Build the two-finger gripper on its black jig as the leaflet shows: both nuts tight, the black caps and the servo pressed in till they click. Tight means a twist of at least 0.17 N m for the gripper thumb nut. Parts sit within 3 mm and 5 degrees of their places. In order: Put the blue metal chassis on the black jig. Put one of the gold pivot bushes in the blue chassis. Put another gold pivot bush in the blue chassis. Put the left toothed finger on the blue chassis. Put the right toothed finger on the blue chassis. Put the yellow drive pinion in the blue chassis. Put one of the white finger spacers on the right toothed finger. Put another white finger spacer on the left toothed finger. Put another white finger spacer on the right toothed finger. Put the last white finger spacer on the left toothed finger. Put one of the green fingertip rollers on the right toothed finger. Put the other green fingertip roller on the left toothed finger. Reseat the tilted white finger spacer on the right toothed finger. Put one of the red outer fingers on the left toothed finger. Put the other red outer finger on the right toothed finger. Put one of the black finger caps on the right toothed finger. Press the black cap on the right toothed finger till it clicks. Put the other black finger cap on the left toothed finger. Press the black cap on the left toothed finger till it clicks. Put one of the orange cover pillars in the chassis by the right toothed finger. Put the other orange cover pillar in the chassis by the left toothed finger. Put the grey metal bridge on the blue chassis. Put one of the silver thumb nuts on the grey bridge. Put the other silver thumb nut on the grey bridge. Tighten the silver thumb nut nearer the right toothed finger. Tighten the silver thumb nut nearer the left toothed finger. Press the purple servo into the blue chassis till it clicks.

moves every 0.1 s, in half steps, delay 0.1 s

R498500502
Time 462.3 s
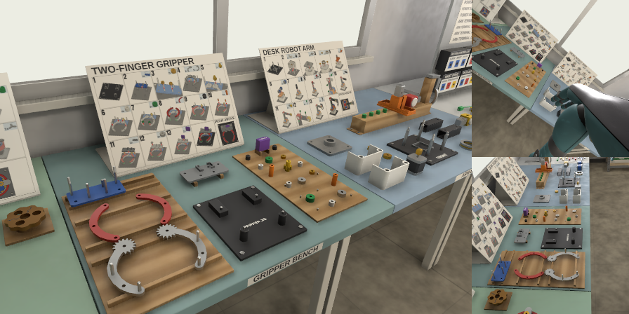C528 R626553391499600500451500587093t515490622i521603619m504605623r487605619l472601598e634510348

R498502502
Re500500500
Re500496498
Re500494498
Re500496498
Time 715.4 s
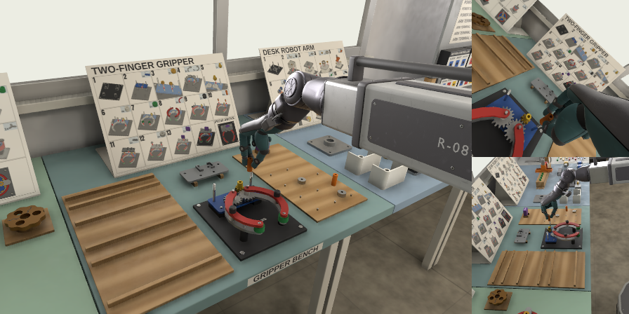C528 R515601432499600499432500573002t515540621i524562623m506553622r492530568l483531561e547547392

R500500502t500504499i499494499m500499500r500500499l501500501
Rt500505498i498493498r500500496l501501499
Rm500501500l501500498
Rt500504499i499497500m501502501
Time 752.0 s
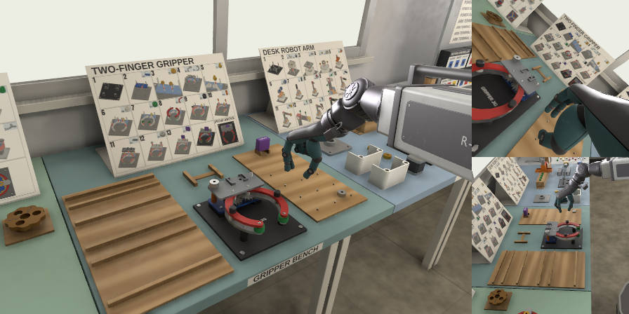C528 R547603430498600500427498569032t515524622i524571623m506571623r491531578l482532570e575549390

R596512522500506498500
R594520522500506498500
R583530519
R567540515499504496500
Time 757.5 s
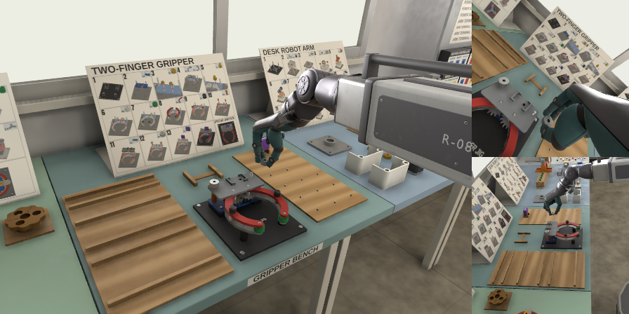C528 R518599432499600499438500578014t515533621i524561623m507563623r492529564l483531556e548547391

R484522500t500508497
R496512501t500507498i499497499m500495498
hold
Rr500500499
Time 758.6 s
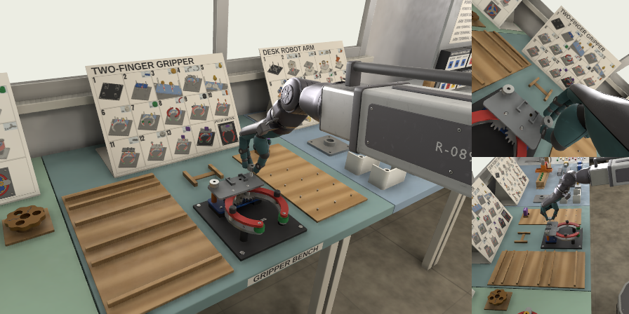C528 R515603432499600500438499579015t515532622i524561622m506563623r492529564l483531556e546550390

R500504500
R498506502
R500506502
R500506502
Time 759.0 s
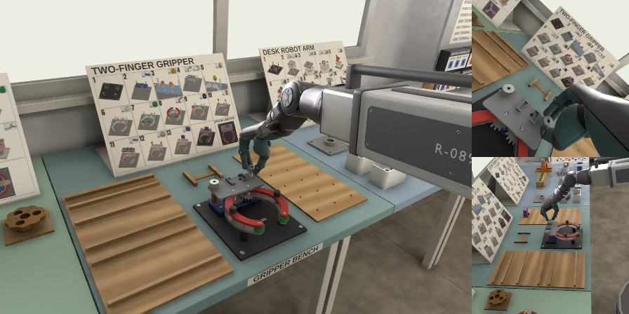C528 R514604432498600501439498579015t515532622i523561622m506563623r492529564l483531556e546551390

R500506502
hold
hold
hold
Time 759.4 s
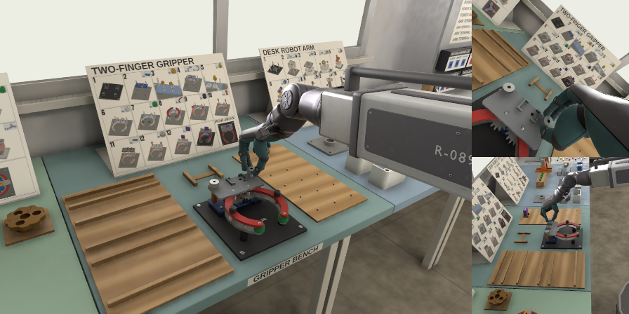C528 R515605432498600501439498579015t515532622i523561622m506563623r492529564l483531556e546551390

R500502500t500504499i500499500m500498499r500500499l500500501
R500504500t500499500i500499500m500499500r499500500l501500500
Ri500501500m500501500r499500500l501500500
R500504502r500500499l501500500
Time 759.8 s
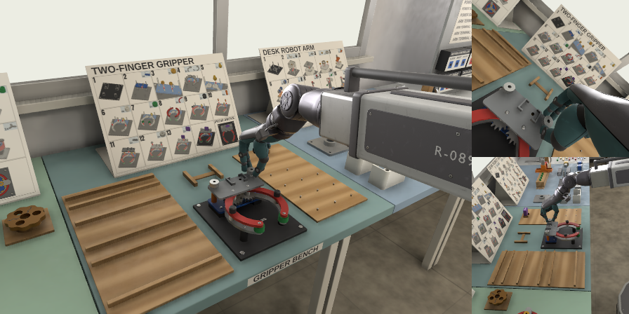C528 R515605432498600501439498579017t515530622i524562622m506564623r492529565l484531556e546552390

Rt500499500i500502500m500501500r501500500l500500501
Rm500501500l500500501
Rt500495500i500505500m500505500
R500498500t500494500i500506500m500506500r499500504l500500502
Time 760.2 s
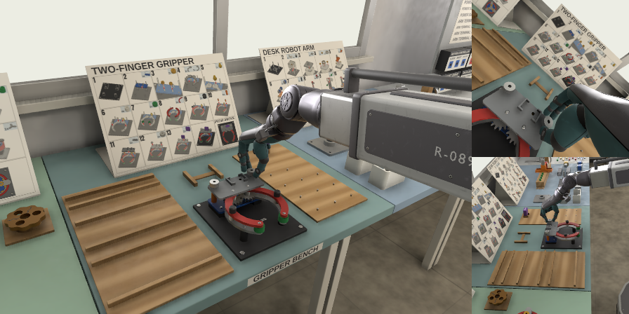C528 R515606432498600501439498579022t515529622i524565622m506566623r493529565l483531557e546552390

R500488502i500505500r499502509l499500509
R500478502t500498500i500503500l500499508
R500472502i500502500r499501506l499501508
R500472502r499501503
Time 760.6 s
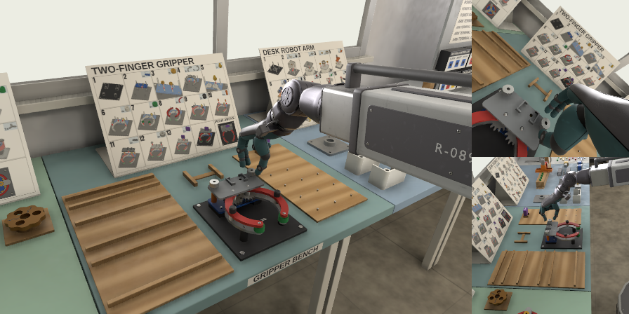C528 R514601432498600501439498579031t515524622i524570622m506571623r492530574l483531565e546548390

R500484502r500501503l499502504
Rr500501502
hold
Rr500500501l501500502
Rl501500501
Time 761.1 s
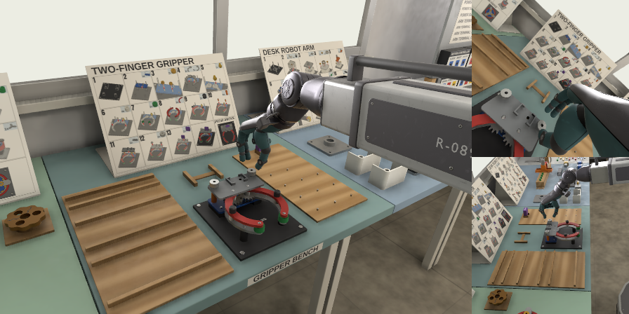C528 R514599432498600501439498579032t515524622i524571622m506571623r491531578l482532570e546547390

Rt500496501i499505501m499497499
Rt500486502i497516500m499488495
Rt500475501i496526498m499475481
Rt500474500i495526496m500475474l500500501
Rt500480498i494516496m501481473
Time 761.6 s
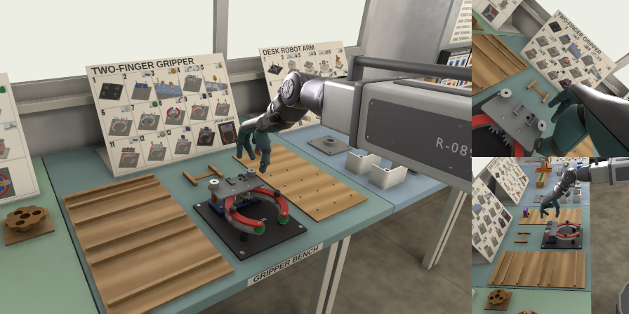C528 R514599432498600501439498579056t515501624i519596621m505547605r491531578l482532570e546547390

Rm501490483
Ri498502499m501495490
hold
R500500500500498500500t500501500i500498501
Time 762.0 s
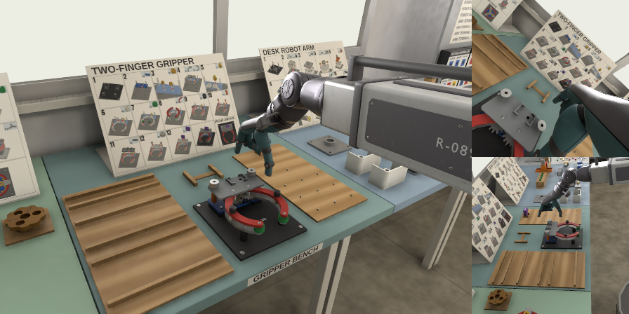C528 R514599432498600501439498579064t515490622i515603619m506536587r491531578l482532570e546547390

R500500502500490500500t500505500i500495502
R500500502500480500500t500508500i500492502
R500504502500470500500t500510500i500491502
R500506502500462500500t500509499i499491500
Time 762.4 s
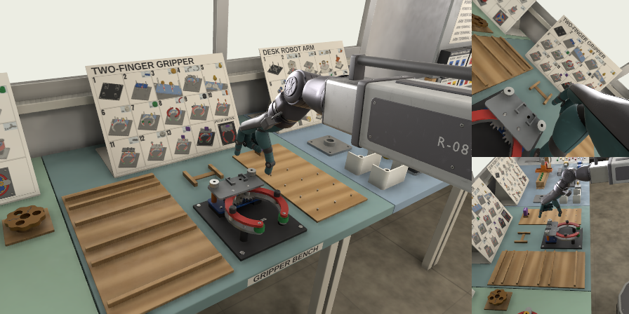C528 R514600432498600501428498569052t515499622i515595621m507536586r491531578l482532570e548547393

R501506504498456500500t500510493i499491494
R501504504498450500500t500511487i500491489
R501504504500450500500t501509487i502491485
R501506504500450500500t501509491i502491490
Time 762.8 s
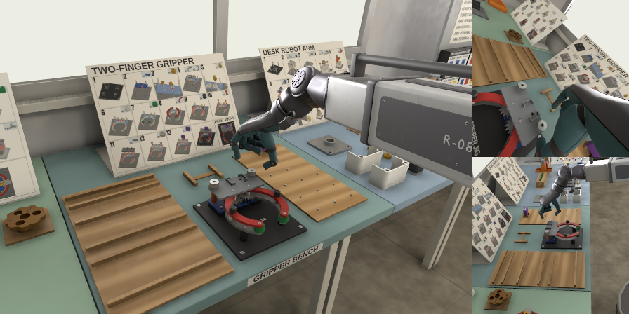C528 R514601432498600500408498539032t516512610i515582610m507536586r491531578l482532570e551548402

R500506502498450500500t501509494i501490495
R500506502498450500500t501510496i501494499
R500506502498450500500t500504498
R500506502498448498500t500503499
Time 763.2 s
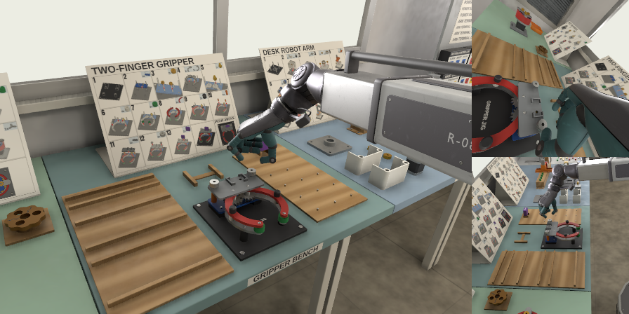C528 R514602432498600500400498501017t517523604i517573606m507536586r491531578l482532570e551549413

R501506504498448498500t500504499i501493498m500499499r500500498l500500499
R501506504500450500500t500501500i500498500m499500500r500500499l500500501
R500506502500450500500t500502500i500497499l500500501
R500506500498450498500t501500500i499501500m500501501
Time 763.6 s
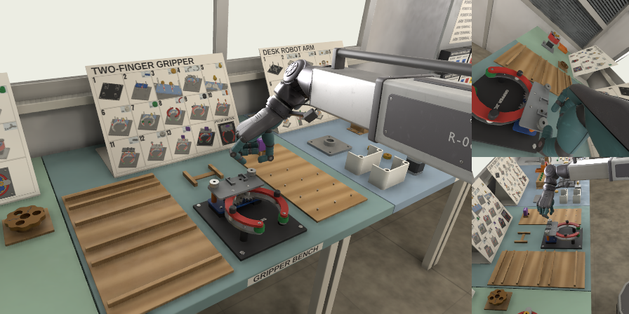C528 R515603433499600500408499462013t517525604i518570605m506536586r491531578l482532570e548551424

R500506502498450498500
R500506502500450498500t500499500
R500506502500450498500
R502506502500450498500
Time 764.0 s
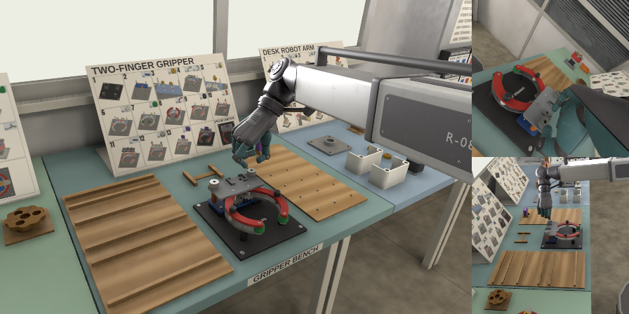C528 R515604433500600500429499430013t517525604i517570605m506537587r492531578l482532570e541552432

R500506502500454500500
R500504502500458500500
R500504502500464498500
R500504502500470498500
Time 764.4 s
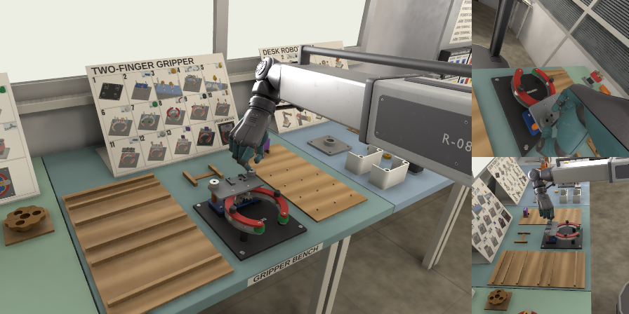C528 R515605433500600500455500410013t517525604i517570605m506537587r492531578l482532570e534553437

R500502500500482498500
R500500500
hold
hold
hold
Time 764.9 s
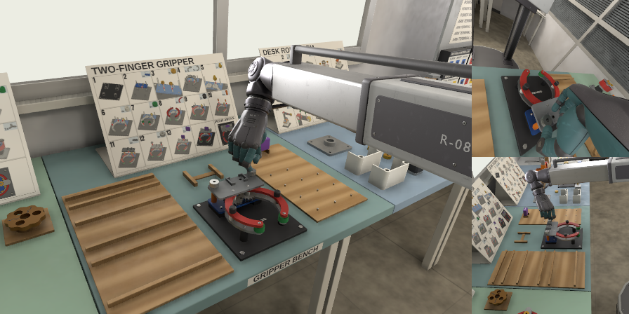C528 R515606433501600500463500407013t517525604i517570605m506537587r492531578l482532570e531553438

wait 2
R500506500
R500510500
R500510502
R500508502
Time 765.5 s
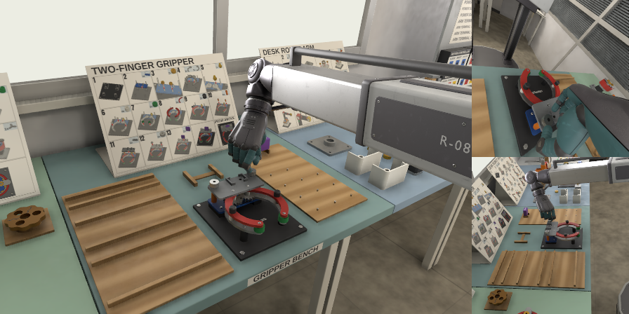C528 R515607433501600500463500407013t517525604i517570605m506537587r492531578l482532570e531554438

R502506502
R502506500
R500504500
hold
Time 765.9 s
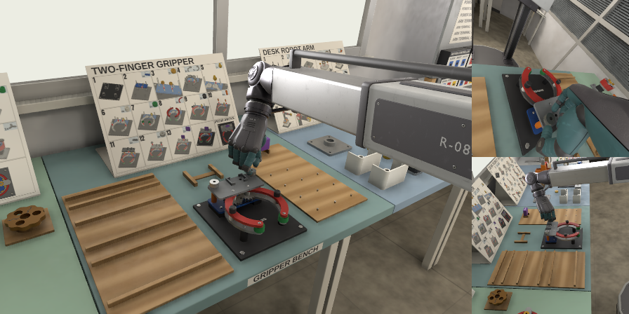C528 R515608433501600500463500407013t517525604i517570605m506537587r492531578l482532570e531555438

hold
Rt500502500i500499500
Rt500505500i500496500
hold
Ri500496500
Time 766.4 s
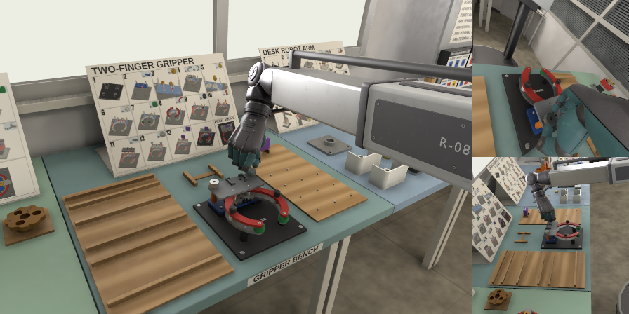C528 R515608433501600500463500407008t517529604i518567605m506537587r492531578l482532570e531555438

Rt501502500i501495500
hold
Rt500502500i500500499
Rt500503500i500501500
hold
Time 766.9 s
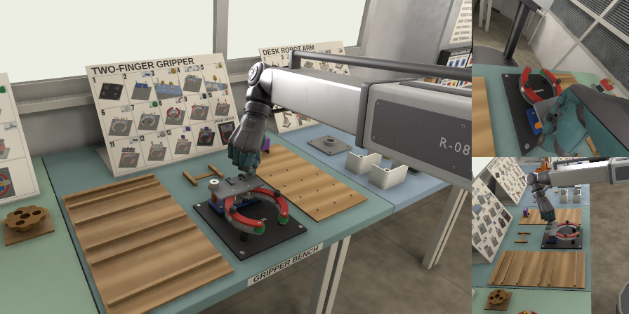C528 R515608433501600500463500407004t518532604i518565605m506537587r492531578l482532570e531555438

Rt500500499i500498499
Rt500503498i501494497m500499497r500499497l501500498
Rt501506497i502491496m500498496r500499496l502499496
R500500502500508500500t501507496m500498496r500499496
R502502502500546500500t501508496m500498496r500499496l502499496
R504502501500586500500t500509496i500492497m500498496r500499496l502499496
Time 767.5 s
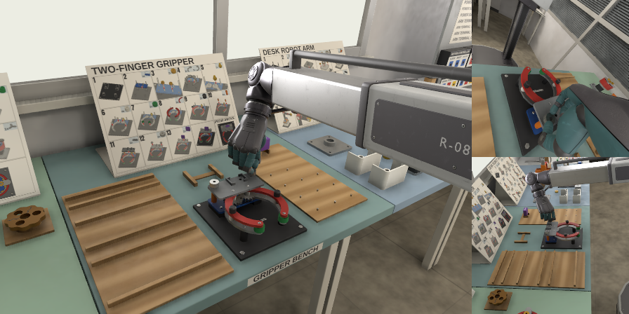C528 R515608433501600500456500410001t518532604i519562604m506535583r492530575l483531566e535555437

R504502499500604502500t501510496m500499496r500499496l501499496
R502502500500608502500m500499496r500499496l501499496
R502504500500608502500m500499496r500499496
R502504500500608500500t501510495m500499496r500499496l501500498
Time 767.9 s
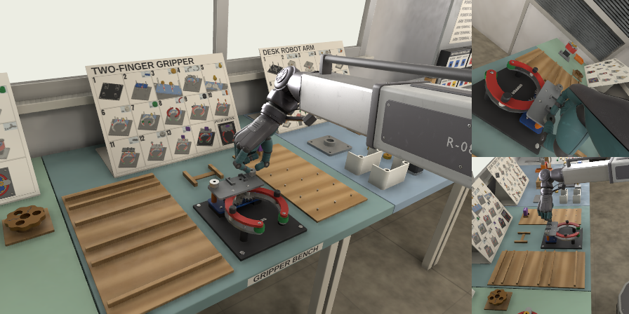C528 R515608433500600499406500467000t517533604i518562604m507533578r492529570l484530561e549555421

R502504500500608500500m500499496r500499496
R502504498502608500500m500499496r500499496l500501499
R502504498502606500500
R500504498502604500500m500500497r500500497l500501499
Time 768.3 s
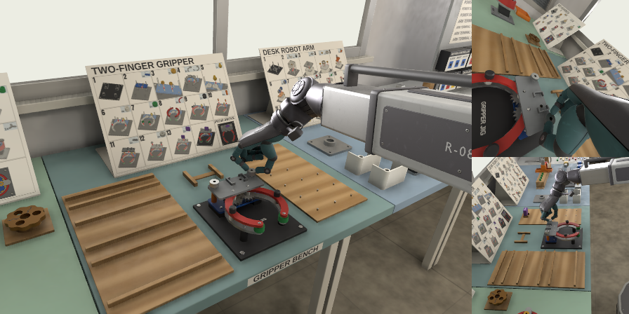C528 R515608432500600498412501547000t517533604i518563604m507532573r492528567l483530558e550554399

R500504498502598500500
R500504498502592500500
R498504498502590498500
R498504498500594498500t502510494m500501499r500501498
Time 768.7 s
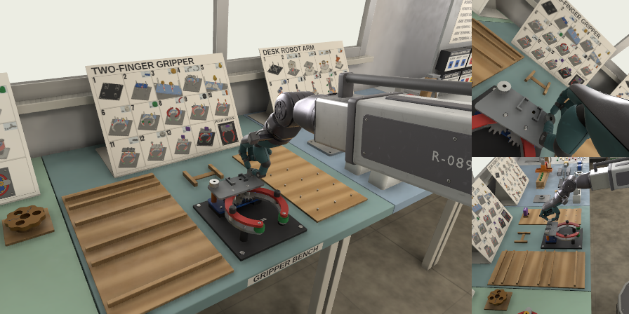C528 R515608432499600499467500594000t517533604i518563604m507532570r492528565l483531557e539554386

R498504498500600500500
R498504500502604498500
R496504501499606496500
R496504501500608498500
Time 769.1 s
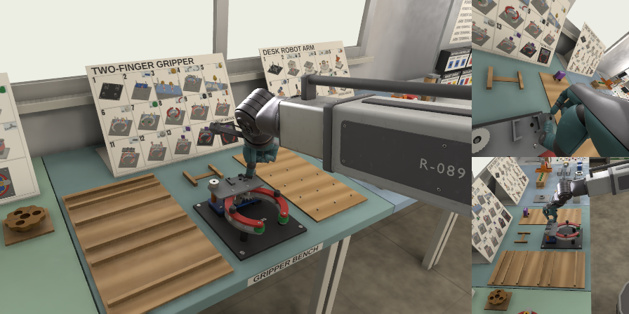C528 R515608432498600500542500591000t518533604i518563604m507533570r493529564l483531557e520554387

R496504503500608498500
R498504502498608498500
R498504502498608500500
R498504502498608500500
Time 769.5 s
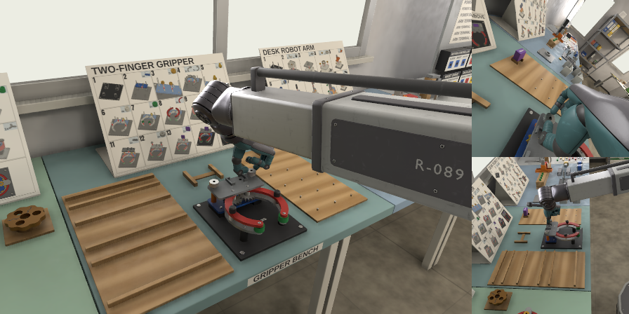C528 R515608432499600502595500531000t519533604i518563604m507533570r493529564l483531557e504555403

R499504504498590498500
R498502502498548498500
R500502502498514500500
hold
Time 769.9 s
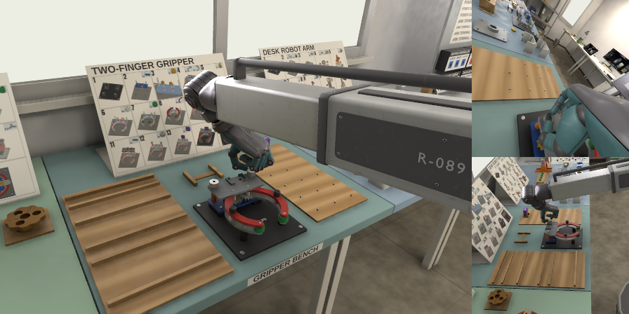C528 R514608432501600502598500479000t519533604i518563604m507533570r493529564l483531557e501555414

hold
Rt500506496i501495498
Rt500501500i500499500r500500499
R498502502t500499500i500501500r500501500
Rr499500500
Rt500498500i500501500r500500499
Rt500498500i500502500r500500499
Rt500495500i499505501
Rt500495501i499507502m500502505r500500504l500500502
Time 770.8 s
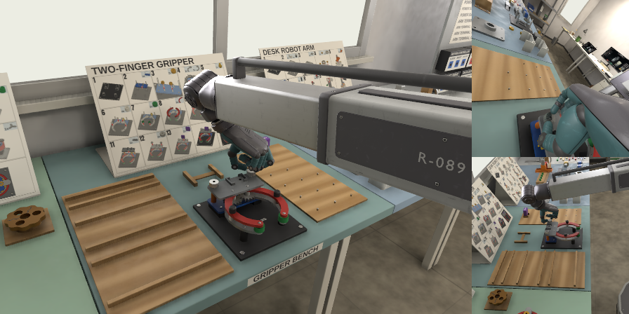C528 R514608432500600501598500479003t518531604i518564604m507533570r493529565l483531557e501555415

Rt499497500m500502509r499499506l500500509
Ri500501500m500502509r499501509l500500506
R502500500500484500500i500499500m500502508l500500504
R502500500500442500500m500502507r499502505l500500504
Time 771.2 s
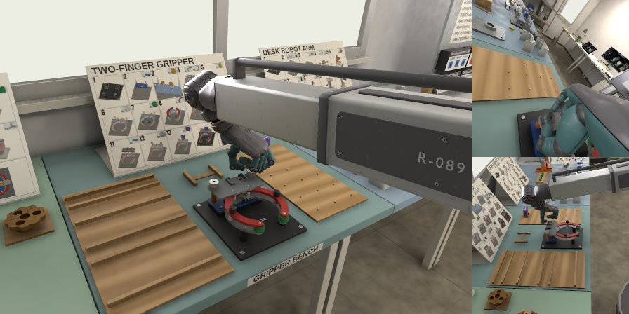C528 R514609432500600501598500481010t518527604i517570605m507535579r492529573l483531564e501555413

R502500498500406500500m500501503r499502504l499502507
R502500498500394500500m499501502r500501503
R502500500500392500500m499500502
R502498500502392500500
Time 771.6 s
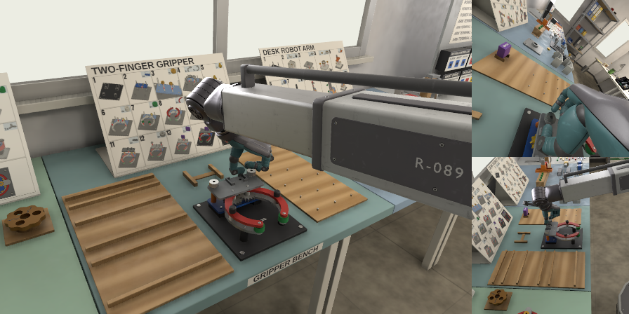C528 R514609432500600500588500548011t517527604i517569605m506536584r491531578l482532570e509555395

R504498499502392502500m500500502
R504500499502392502500m500500502
R504500501502394502500
R504498501500398502500
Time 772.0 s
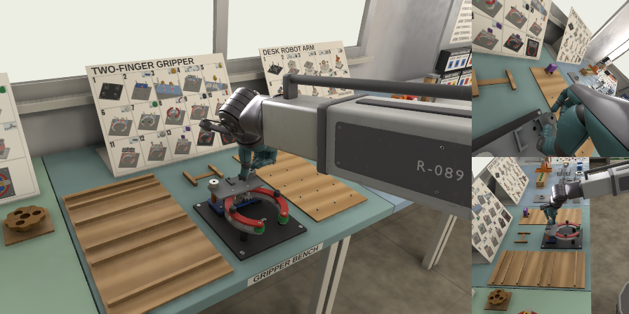C528 R515609432500600499524501597011t517527604i517569605m506536586r492531578l482532570e528554384

R504498503500400502500
R504498503503406504500
R505498505501410504500
R503498506500408502500
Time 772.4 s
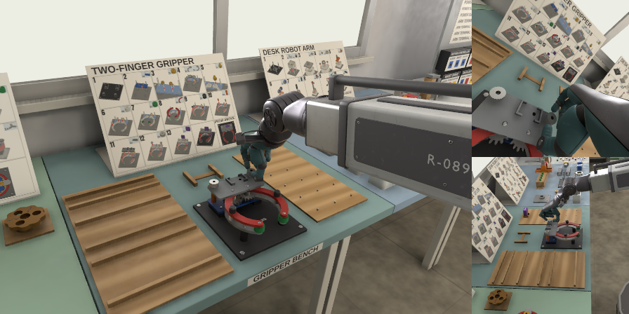C528 R515609431500600499452501588011t517527604i517569605m506536587r492531578l482532570e544554390

R501500506500402502500
R501500506499396504500
R501498506499394504500
R501498506498392502500
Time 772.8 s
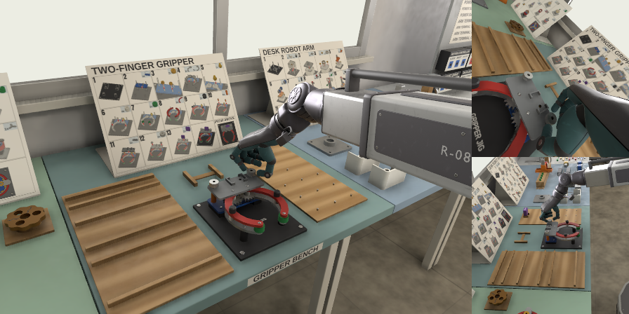C528 R515609432500600500405500530011t517527604i517569605m506536587r492531578l482532570e551555407

R499498506496392501500
R499500504496390501500
R499500504498392500500
R499500504498392500500
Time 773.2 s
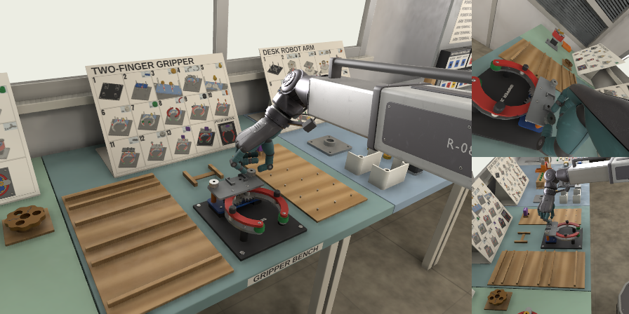C528 R515609433500600501413500450011t517527604i517569605m506536587r492531578l482532570e544555429

R498500502498392498500
R498500502496420499500
R498500502496464499500
hold
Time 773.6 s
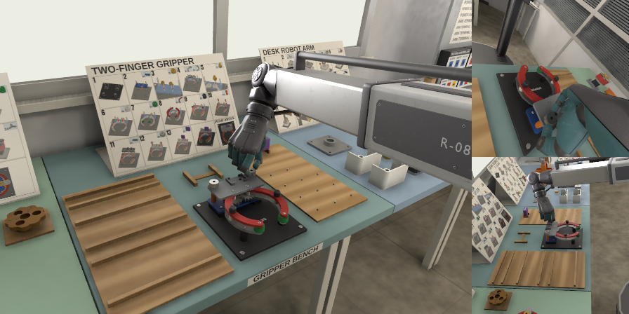C528 R515609433500600500462500408011t517527604i517569605m506536587r492531578l482532570e531556438

hold
hold
Rt500504500i500496500
Rt500505499i501495499
Ri501495499
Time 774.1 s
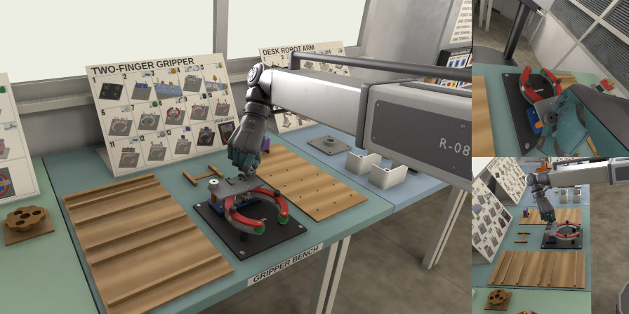C528 R515609433501600499463500407008t517529604i518567605m506536587r492531578l482532570e531556438

Rt500502500i500500499
Rt500501500
Rt500502500
Rt500503500
Rt500500499i500497499m500500499r500500499
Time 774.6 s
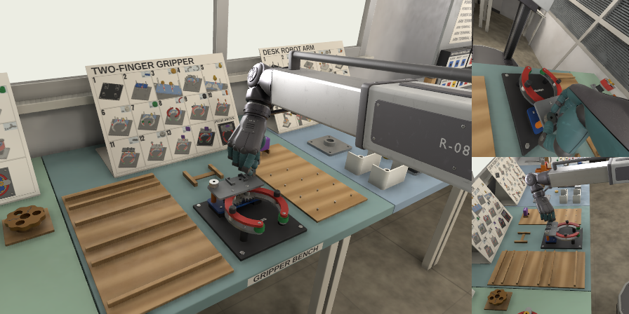C528 R515609433501600499463500407004t517533604i518566605m506536587r492531578l482532570e531556438

Rt501503498i501494498m500499496r500499496l501499497
Rt501507496i502491496m500498496l502499496
R502500500500528500500m500498496r500499496
R504498499500574500500t501509496i501493497m501498496r500499496l502500496
R504500499500600500500t501508497m501499496r500499496l501499496
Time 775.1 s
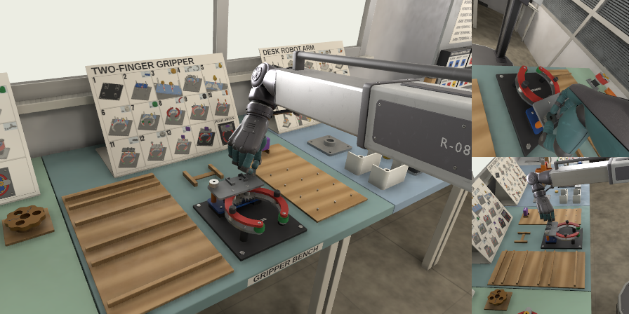C528 R515609433501600499440500420001t517533604i519562603m506534581r492530574l483531565e537556435

R504500499500606502500t502509496i501493498m500499496r500499496l501499496
R504500499500608502500m500499496r500499496l501499496
R502502498500610500500t502510495i501492497m500499496r500499496l501500497
R502502498502608500500m500499496r500499496l500500497
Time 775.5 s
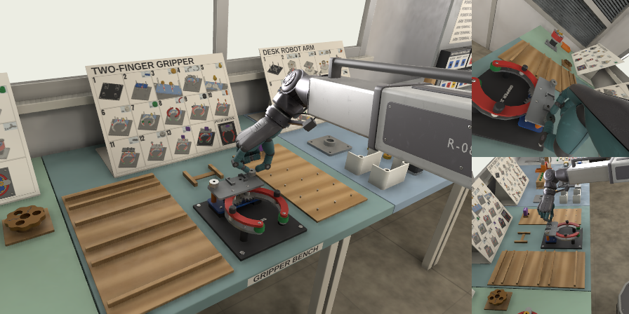C528 R515609433500600498401500490000t517533605i519562603m507532576r492529569l484530560e550555417

R502502498502608500500m500499496r500499496
R502502498502606500500
R500502498502604500500m500500497r500500497l500501499
R499502496502600500500
